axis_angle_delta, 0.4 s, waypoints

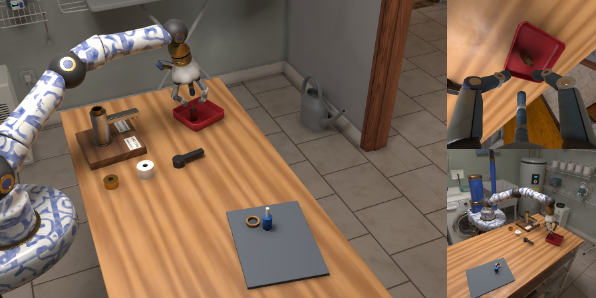R 668 270 950, 18 10 -98, 96 20 19, 43, tips 0 -29 146, 26 15 147, -25 15 146. Base. Camera 238 -1134 1847, 28 75 -60, 93 -38 -3

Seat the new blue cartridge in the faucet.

position: 1.2 -15.9 -0.2; rotation: -0.15 0.49 -0.86 9.4; gripper: 4.2; thumb: 0.0 0.0 0.0; index: 0.0 0.0 0.0; middle: 0.0 0.0 0.0
base: 0.0 0.0 0.0
